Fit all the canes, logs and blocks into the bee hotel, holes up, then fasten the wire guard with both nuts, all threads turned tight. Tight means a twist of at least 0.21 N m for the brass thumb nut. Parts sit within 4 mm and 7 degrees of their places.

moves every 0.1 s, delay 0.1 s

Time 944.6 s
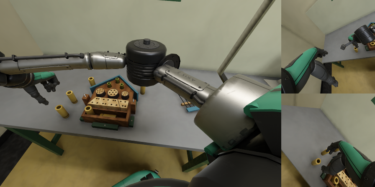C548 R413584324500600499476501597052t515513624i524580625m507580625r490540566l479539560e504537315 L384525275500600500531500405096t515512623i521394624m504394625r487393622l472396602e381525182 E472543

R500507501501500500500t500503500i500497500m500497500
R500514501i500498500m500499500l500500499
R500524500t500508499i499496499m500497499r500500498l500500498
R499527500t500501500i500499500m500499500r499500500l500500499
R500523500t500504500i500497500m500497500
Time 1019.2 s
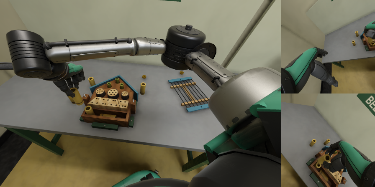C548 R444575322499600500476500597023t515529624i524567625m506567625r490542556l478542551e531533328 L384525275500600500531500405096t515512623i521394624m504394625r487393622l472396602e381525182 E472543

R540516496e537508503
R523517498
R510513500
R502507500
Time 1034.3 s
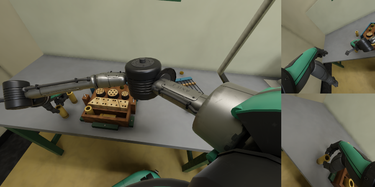C548 R413605324500600500476500597023t516529623i524568625m506566625r490540564l479539557e503548312 L384525275500600500531500405096t515512623i521394624m504394625r487393622l472396602e381525182 E472543

Ri500495499r500500497l500500498
Rt500510498i500494499m500494499r500500497l500500498
Rm500494498l500500498
Ri499495499r500501497l500501498
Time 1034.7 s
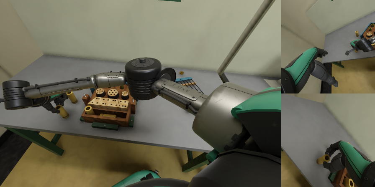C548 R413605324500600500476500597023t515528624i524567625m507565625r490540560l479539554e503548312 L384525275500600500531500405096t515512623i521394624m504394625r487393622l472396602e381525182 E472543

Rt500509498i499496499l500501498
Rt500508498i499497499m499496499
Rt500507498r499501499l500501499
R500497500t501506498i500498499m500497499r499502499
R500491500
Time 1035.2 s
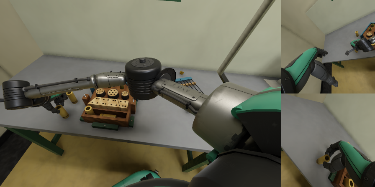C548 R413605324500600500476500597023t515528624i523567625m506565625r490541557l478541552e503548312 L384525275500600500531500405096t515512623i521394624m504394625r487393622l472396602e381525182 E472543

R500478500t501508498i500497499m500496498
R500463500t500512497i499495499m500494498
R503450500t501514497i499494499m500493498l500501500e503476507
R507441500r500501499e506463510
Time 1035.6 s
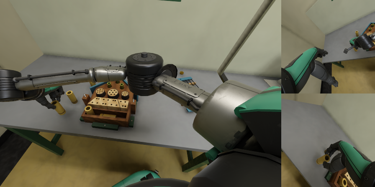C548 R413595324500600500476500597023t515528624i524567625m506565625r490542557l478541552e504545313 L384525275500600500531500405096t515512623i521394624m504394625r487393622l472396602e381525182 E472543

R522446498e517465516
R543463496t500511497l500500499e536479524
R560481496t500509498i499495499m499495498e550493528
R567493496t500507498i499496499e557500526
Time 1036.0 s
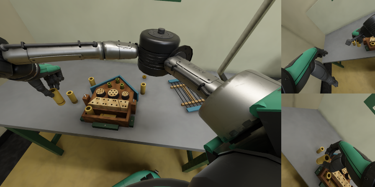C547 R425576324500600500476499597023t516529624i524567625m507565626r490543556l478542551e511533320 L384525275500600500531500405096t515512623i521394624m504394625r487393622l472396602e382525182 E472543

R568500496t500506498i499497499m500496498e559504521
R566503495t500506499m500497499l501500501e558505515
R558508495r500500501e552506510
R547514496t500510497i500496499m500495498e543507505
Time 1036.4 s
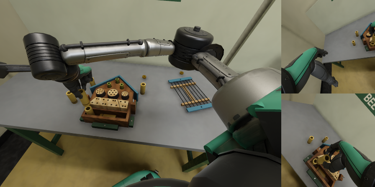C548 R451576322499600500476499597023t515528624i523567625m506565625r490543556l478542551e534534329 L384525275500600500531500405096t515512623i521394624m504394625r487393622l472396602e381525182 E472543

R531517498
R516514499t500509497r500500499
R505510500t501510498l500500499
R501506500t501512497i499494499m500494498
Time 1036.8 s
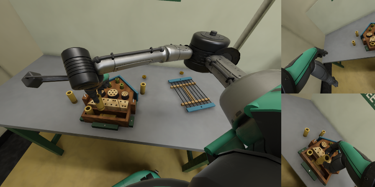C548 R462581321500600500476500597023t515528624i524567625m506565625r490543557l478542552e547536330 L384525275500600500531500405096t515512623i521394624m504394625r487393622l472396602e381525182 E472543

R500503500t501513497
R501502499
Rt501512497
Rt500510497
